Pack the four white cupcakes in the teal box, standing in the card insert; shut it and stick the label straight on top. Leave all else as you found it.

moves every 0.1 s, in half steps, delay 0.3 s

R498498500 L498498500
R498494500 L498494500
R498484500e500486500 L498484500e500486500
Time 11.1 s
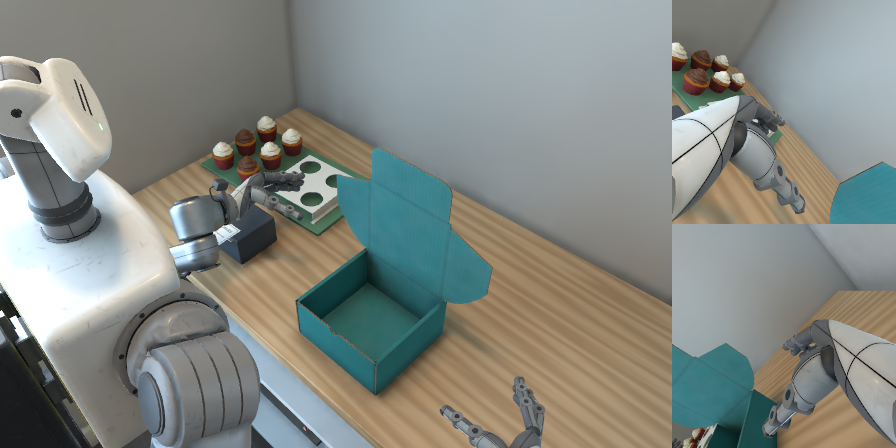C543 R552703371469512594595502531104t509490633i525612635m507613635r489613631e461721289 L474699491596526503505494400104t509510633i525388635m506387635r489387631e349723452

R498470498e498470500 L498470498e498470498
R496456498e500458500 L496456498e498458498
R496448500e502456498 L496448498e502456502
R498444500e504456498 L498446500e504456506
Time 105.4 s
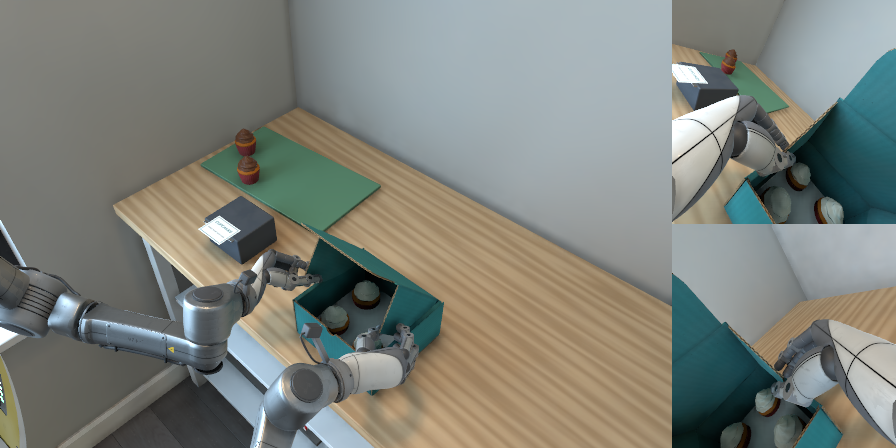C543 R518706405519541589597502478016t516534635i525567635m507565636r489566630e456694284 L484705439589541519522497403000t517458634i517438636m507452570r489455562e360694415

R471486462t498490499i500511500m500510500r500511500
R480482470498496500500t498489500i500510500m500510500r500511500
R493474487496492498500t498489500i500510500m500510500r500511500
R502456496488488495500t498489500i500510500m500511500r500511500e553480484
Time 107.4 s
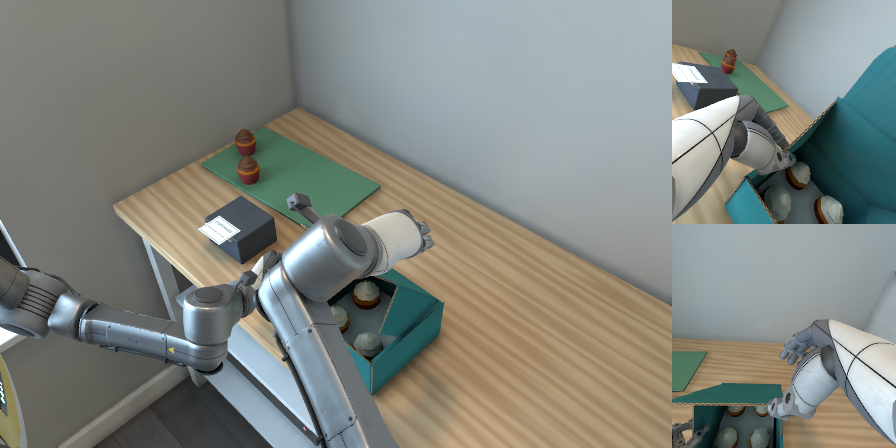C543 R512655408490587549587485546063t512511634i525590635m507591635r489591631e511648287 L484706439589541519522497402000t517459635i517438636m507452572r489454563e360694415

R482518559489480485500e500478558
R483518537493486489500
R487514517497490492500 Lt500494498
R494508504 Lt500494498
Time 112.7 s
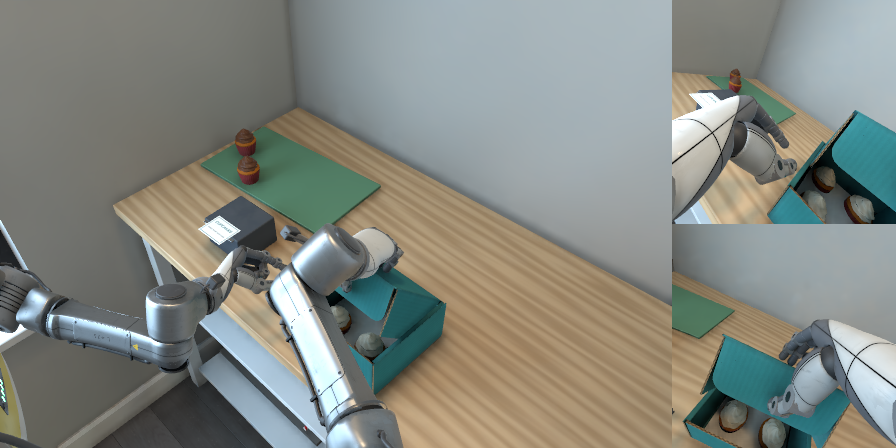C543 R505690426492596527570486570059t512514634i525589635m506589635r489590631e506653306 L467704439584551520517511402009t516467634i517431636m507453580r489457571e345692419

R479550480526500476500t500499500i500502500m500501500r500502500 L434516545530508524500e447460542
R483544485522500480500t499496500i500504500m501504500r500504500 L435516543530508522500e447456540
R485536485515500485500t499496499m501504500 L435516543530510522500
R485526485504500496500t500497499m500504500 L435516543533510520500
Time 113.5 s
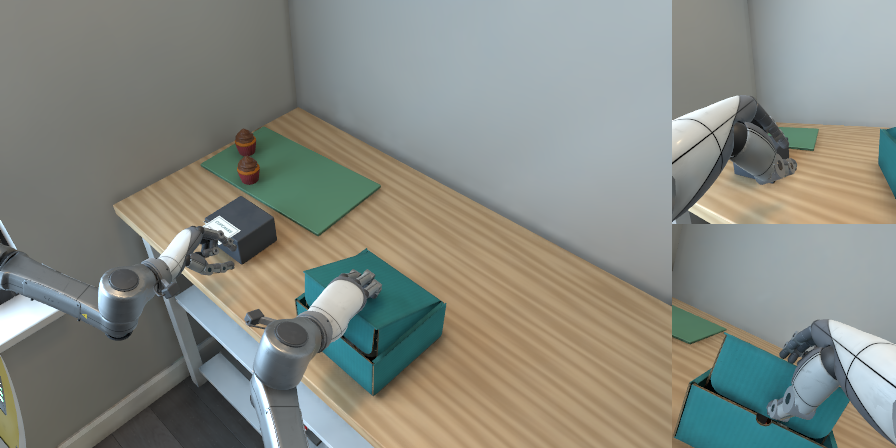C543 R499705420517584551562450561069t512508634i525592635m507595635r489595631e488676291 L438711459565566537492554416009t516467634i517431636m507453580r489457571e320675437

R487508485483500517500t500499500i500502500m500500499r501500500e523478510 L435520541537510513500
R487512485485500515500i500502500r501500500e519482507 L441520544537508511500
R489518487489500513500i500502500m500499501r500499500e512490505 L449520542535508511500
R491520489491500509500m499498501 L467520538531508508500
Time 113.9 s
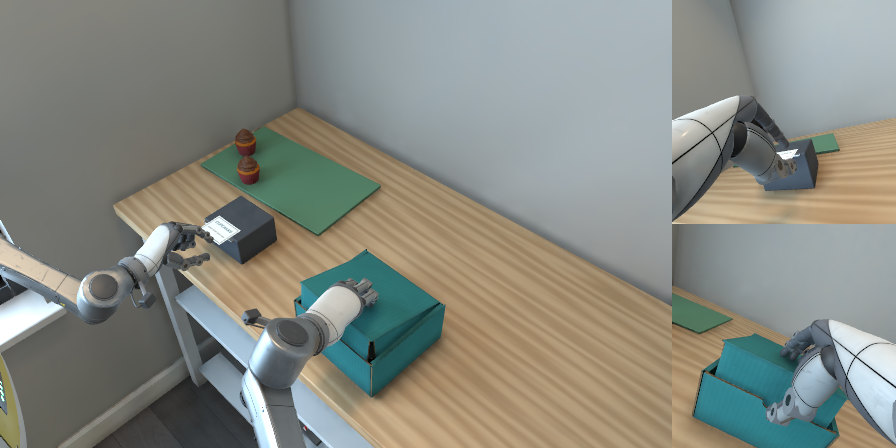C543 R496708417509589544566462564078t511504634i525596635m507601635r489600631e490674291 L424715469561562549480572434009t516467634i517431636m507453580r489457571e312665442

R493518491m499497501r499498500 L482518533527508508500
R495518492498500504500r499498500 L496514522520504505500
R496514494m500496500 L503508512512502503500
R498508496m500496500 L504502504
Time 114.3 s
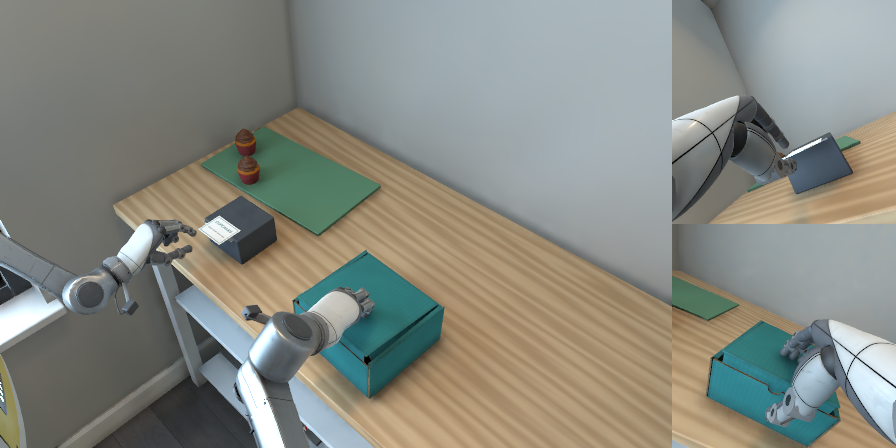C543 R493712414501593536569473567081t511503634i525598636m507602635r489601631e492672291 L413719479560552560471585456009t516467634i517431636m507453580r489457571e310660446

R498502496m500496500 L500498500502500500500
Rm500496500r500498500 L500498498
Rr500499500
R500496498 L502498498
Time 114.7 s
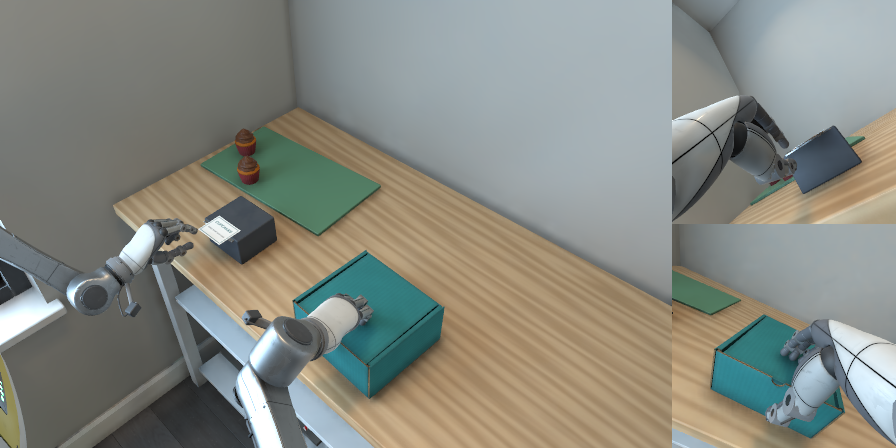C543 R493715414499594535570475567080t511503634i525598636m506600635r488600631e491673291 L413721482561547564468588466009t516467634i517431636m507453580r489457571e312661447

R500488498m500497501 L508498507
R502472498t501503500i500498500m500497500r500497500 L515496513
R510450501500494498500t501507500i500495500m500496500r500494500e530470504 L521496520
R522438506502484496500t502510501i500492500m500493500r500491500e544454499 L521498520
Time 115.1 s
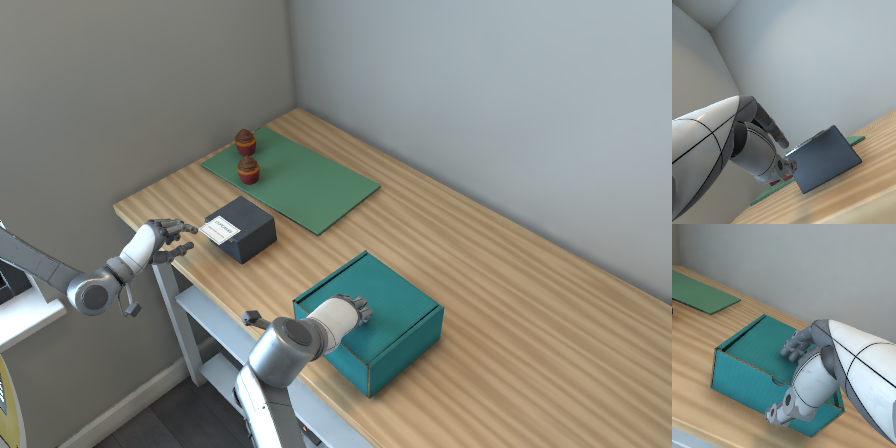C543 R492715413499594535570475567079t511503634i525598636m507598635r488599631e491673291 L413721483561547564468588466009t516467634i517431636m507453580r489457571e313662447

R537446511506474494500t502511501i500490500m500491500r500490500e551444492 L519498517
R547462516510468495500t502511500i500490500m500490500r500489500e549444490 L515496513t500499500i500503500
R553478516510464495500t502509500i500489500m500490500r500490500 L508498507t500496500i500506500
R555486516511462493500t500502500i500495500m500495500r500495500 L502498500
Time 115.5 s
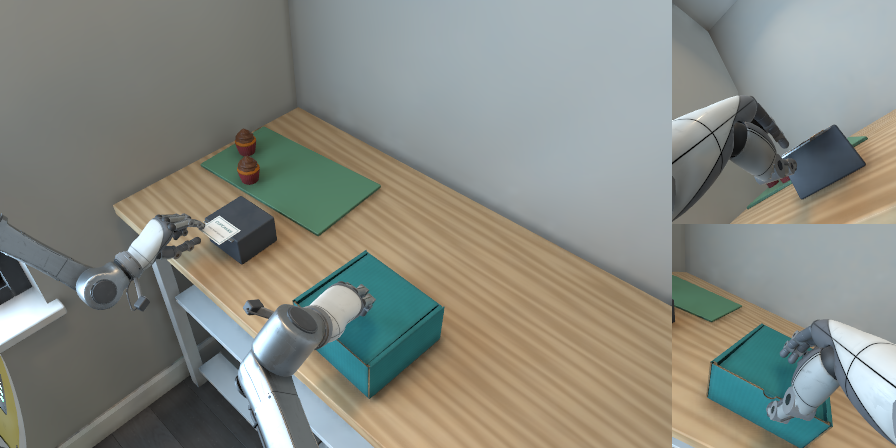C543 R495706414499593536566474571067t512510634i525593636m506592635r488593631e496668291 L417721487561547564468588466009t516467634i517431636m507453580r489457571e316662448

R555490516513462493500t500502500i500495500m500496500r500497500 Lt501496501i501506500
R555492516513462493500i500498500m500499500 Lt501497501i501506500
R555490518511462493500t500508499i500495499m500497499 Lt501496500i501506500
R555490518511462493500t500502500i500499500m500499500 Lt501494500i501506500
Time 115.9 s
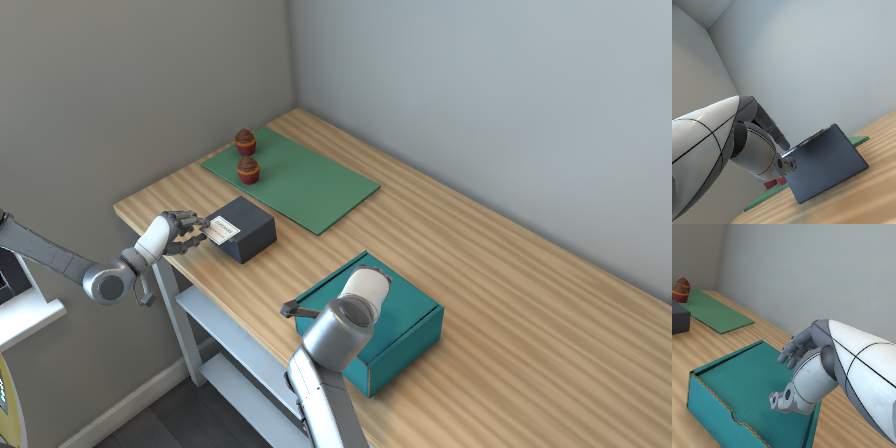C543 R505701419493591541545466583044t514521634i525581636m506581635r488581631e506656289 L419721489560547564468588466004t516464634i517436636m507453580r489457571e317662449

R555490518511464493500 Lt501494499i500501499
R555492516511464493500 Lt501493500i500501499
R549492514510468495500i500501500 Lt501492497i501510497
R541492511508474495500 Lt501491497i502512497m500500498r500500498
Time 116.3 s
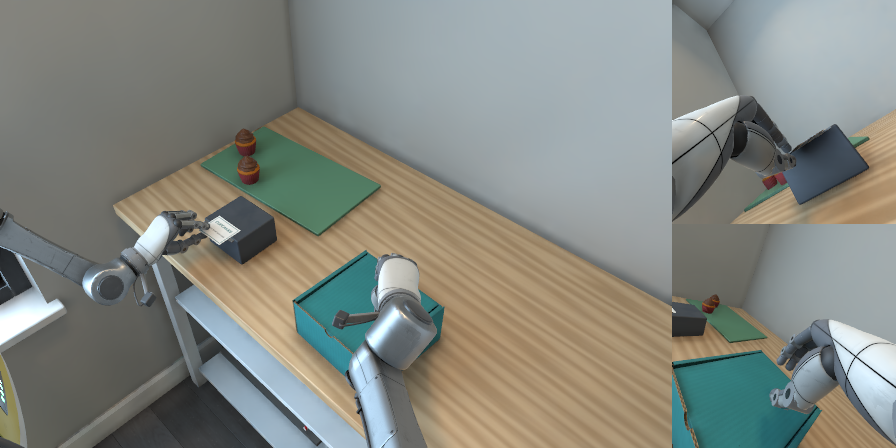C543 R516699423486588545519458589037t514525634i525577635m506578635r488580631e513644294 L419721489560547564468588466000t517461635i518441637m507453580r489457571e317662449

R527494508504482496500 Lt501492497m500500497
R516494505502488498500 Lt500493498r500499497
Lt500493498i502513496m500500498
Lt500492497i502514495m500500498r500499498
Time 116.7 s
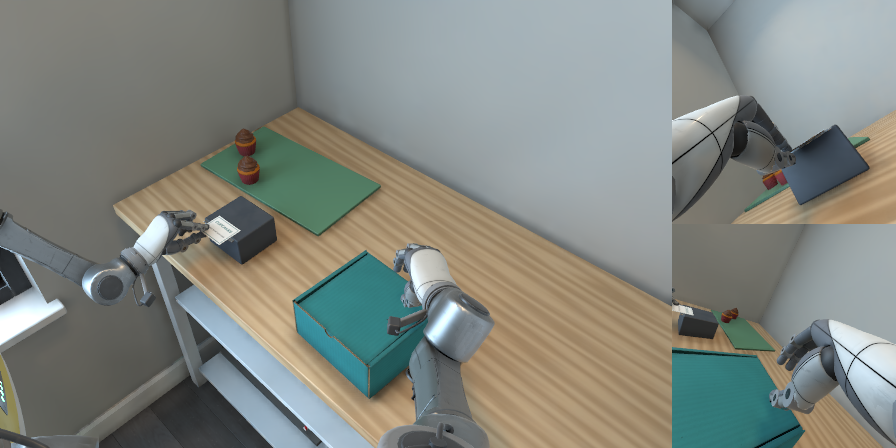C543 R526698427480586547496451587039t514523634i525579635m506578635r488579631e516633305 L419721489561547564468588466000t517458635i518442636m507453579r489457571e317662449

Lt500491497i502516495m500500498r500500498
Lt500490497i502517494m500500498
Lt500489496
L500500498496500504500t500487495i503517493m500500498r500500499
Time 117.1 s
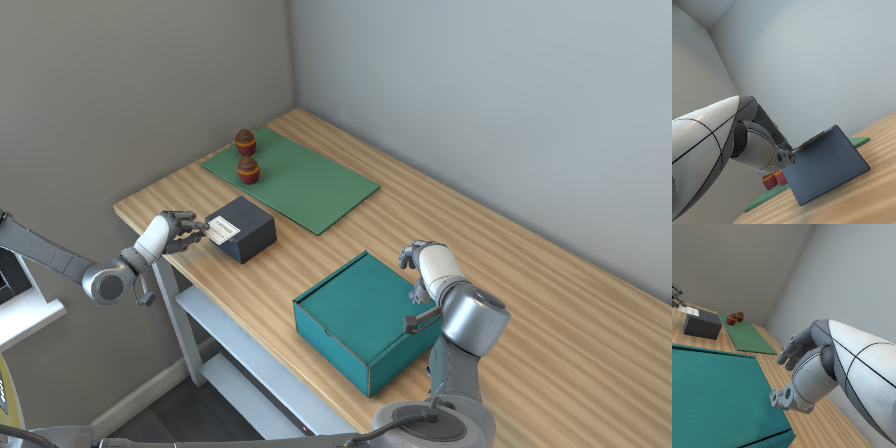C543 R528697428478585547491450586040t514523634i525579635m506578635r488579631e516631309 L419721489561547564468588466000t517457634i518442636m507453576r489456568e317662449

L500498498493500508500t500486495i503518493
L502492500489500511500t501486495i504520492r500499498
L504488502485500515500t500486494i504521491m500500499
L506486504483500517500t500485494i504522491m500500499
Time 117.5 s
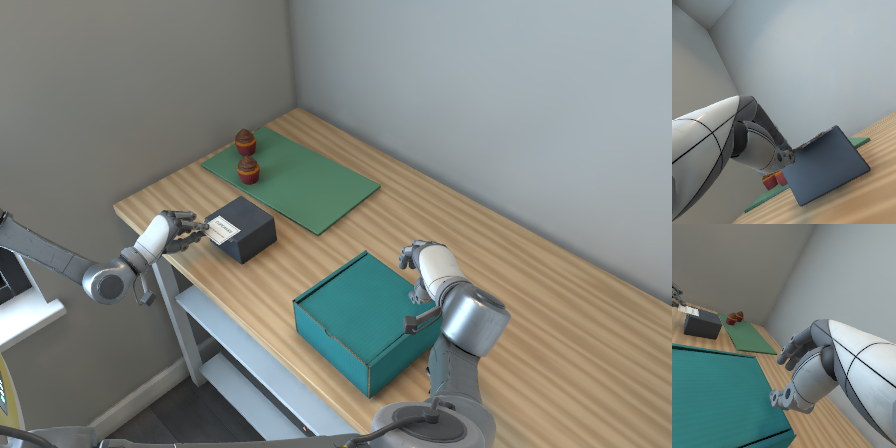C543 R528697428478585547491450586040t514523634i525579635m506578635r488579631e516631309 L419720489560548564468588465000t517456634i518443636m507453574r489456566e317662449

L506486504483500517500t500484493i504523490m500500499r500500499
L508486507483502515500t500483493m500500499
L508484507485502513500t501481492i504523489m500500499
L506478502489500511500t501480492i504524489m500500498r500499499
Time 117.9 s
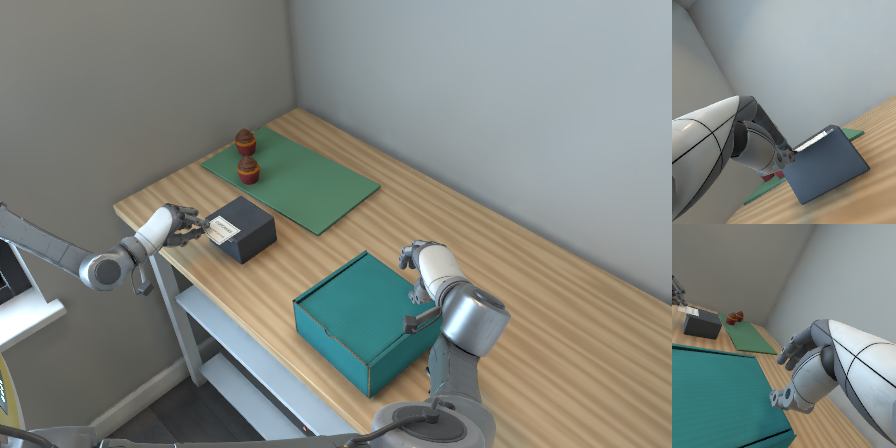C543 R528697428478585547491450586040t514523634i525579635m506578635r488579631e516631309 L420719490555559559460581457000t518455633i518444636m507453572r489455564e314657451

L502468500493498508500t501478491i504524488e497472516
L496460494t502477491i505525488m500499499r500499499
L491458489t501476490i505527487m500499499r500500499
L491464489t502475489i506528486r500500499
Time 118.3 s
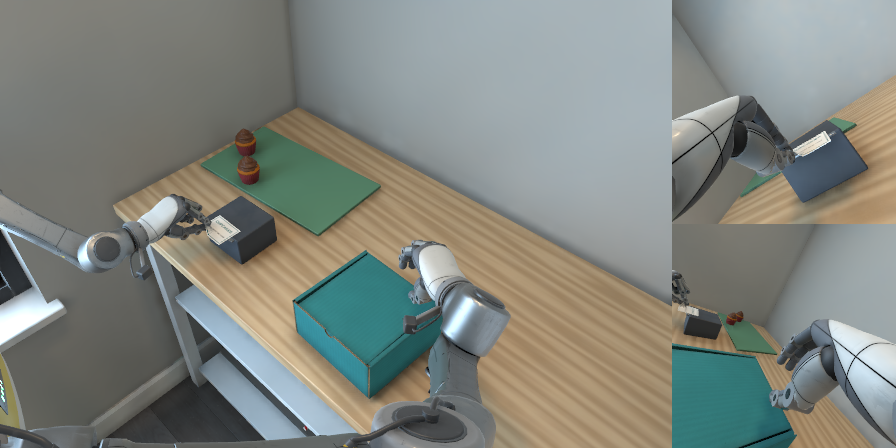C543 R528697428478585547491450586040t514523634i525579635m506578635r488579631e516631309 L421717491549571551452571448000t517456633i518446635m507453571r489455563e312651454

L493472491t502475488i506529485m500500499r500500499
L496484494t502473488m500500499
Lt502473488m500500499r500499499
Lt502473488
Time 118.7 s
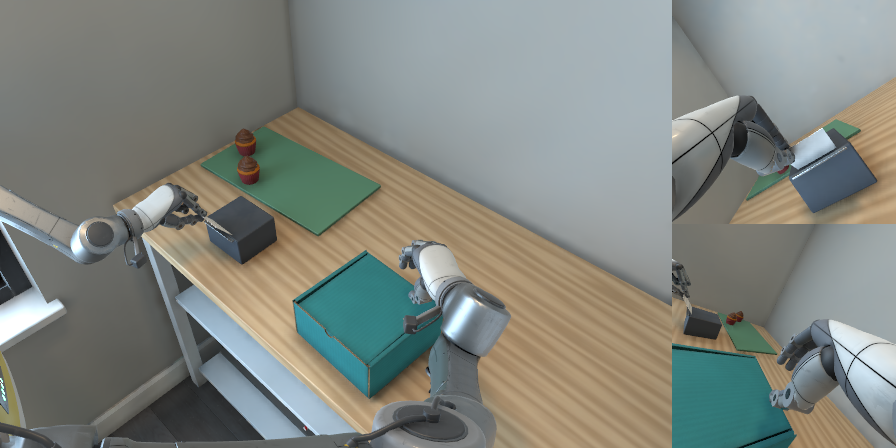C543 R528697428478585547491450586040t514523634i525579635m506578635r488579631e516631309 L420709489548572550451569447000t518456634i518446635m507452569r489454562e309645456

Lt502474488m500500499
L500494498t502474488
L500484496500502500500t502474488
L507474492498502502500t502474488
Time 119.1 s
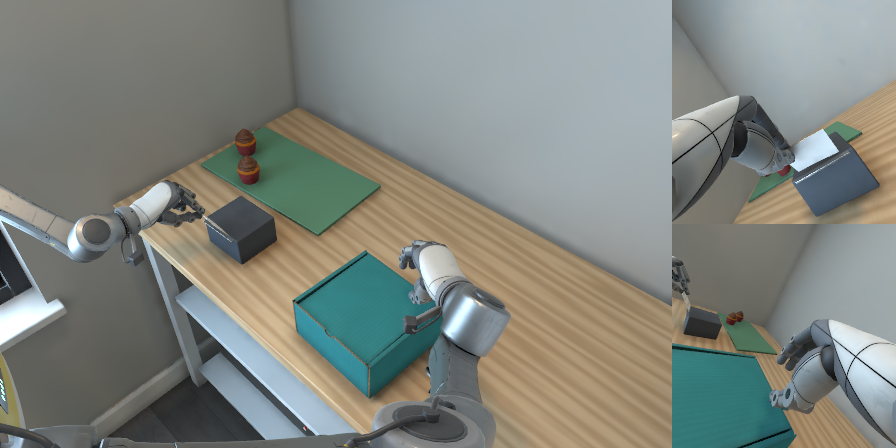C543 R528697428478585547491450586040t514523634i525579635m506578635r488579631e516631309 L419707489548572551451569447000t518456634i518446635m507452568r489453561e308644456

L525466482t502474488
L551462468498502504500t502474488e529510512
L574470451496502504500t502474488e547532512
L589480442496502504500t502474488e564552505
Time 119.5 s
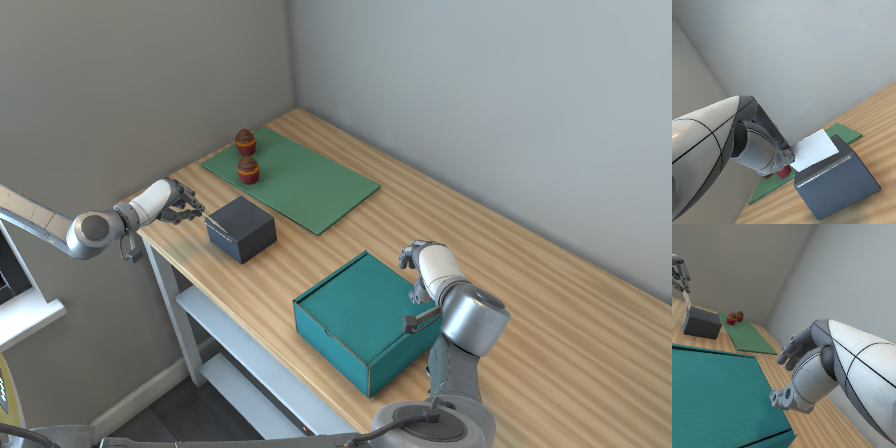C543 R528697428478585547491450586040t514523634i525579635m506578635r488579631e516631309 L420705489548573550450569447000t518456634i518446635m507452568r489453561e308642457

L595490439496502506500t501474488e576564500
L595492439496502506500t501474488e585564496
L595494437496502504500t501474488i506529485e591562495
L595492437496504504500t501474488e595556491
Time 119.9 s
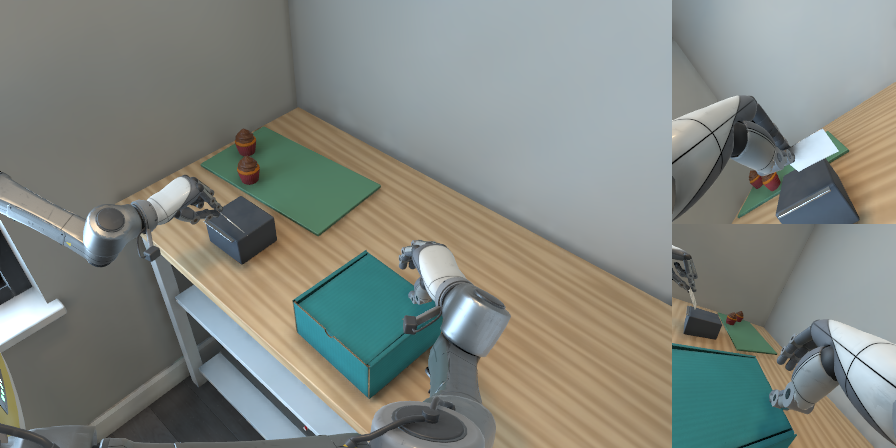C543 R528697428478586547491450586040t514523634i525579635m506578635r488579631e516631309 L434699480546575547448566446000t518456634i518446635m507452568r489453561e317648459

L595492437496504504500t501474488e599552487
L595494437496502504500t501474488e604546484
L595494439496502504500t501474488e608540480
L595492437496502506500t501474488e608534476
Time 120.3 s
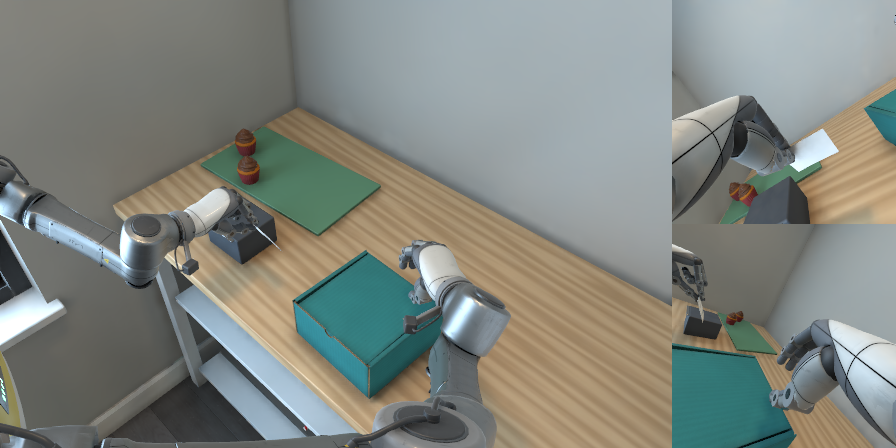C543 R528697428478586547491450586040t514523634i525579635m506578635r488579631e516631309 L454698468544578544445562445000t518456634i518446635m507452568r489453561e335661457

L595492439496502506500t501474488e608528472
L593494439496504504500t501474488i506530484e609520470
L593494439496504504500t501474488e605514466
L591492441496502504500t501474488e603510464
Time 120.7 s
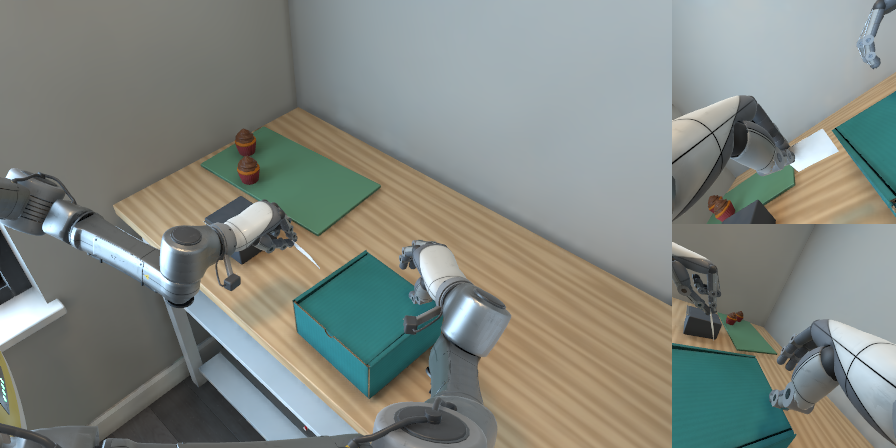C543 R528697428478586547491450586040t514523634i525579635m506578635r488579631e516631309 L475698455542581541442559444000t518456634i518446635m507452568r489453561e356670453

L580492448496502504500t501474488e593504465
L565494457t501474488e574500469
L544494469498502502500t501474488
L523496482t501474488
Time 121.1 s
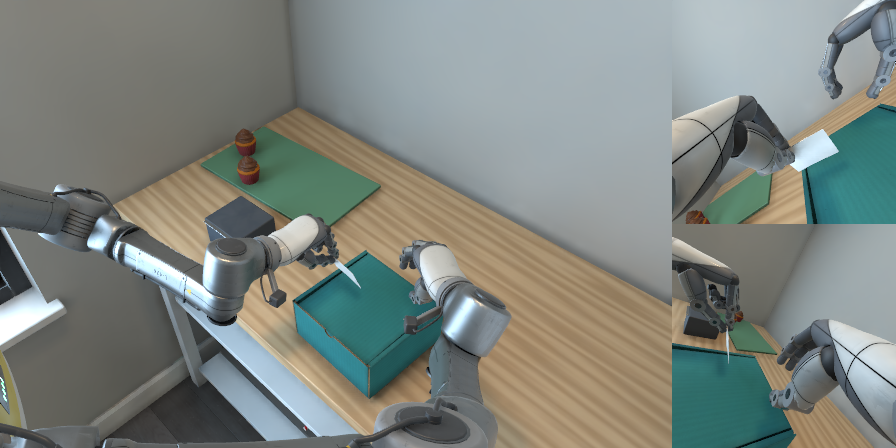C543 R528697428478585547491450586040t514523634i525579635m506578635r488579631e516631309 L495697442540584538439555443000t518456634i518446635m507452568r489453561e379674446

L509498493t501474488
Lt501474488
Lt501474488
Lt501474488
